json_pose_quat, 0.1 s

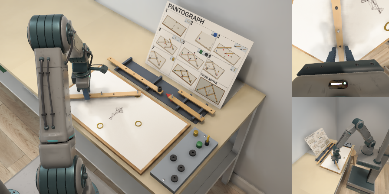R 415 330 844, 0 0 -100, -72 -69 0, 29. Camera -96 -452 1853, 49 44 -76, 65 -76 -2
{"arm": {"position": [0.415, 0.330, 0.844], "rotation": [0.002, -0.920, 0.393, 0.001], "gripper": 0.029}}

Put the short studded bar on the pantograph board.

{"arm": {"position": [0.422, 0.317, 0.869], "rotation": [0.003, -0.913, 0.407, 0.000]}}
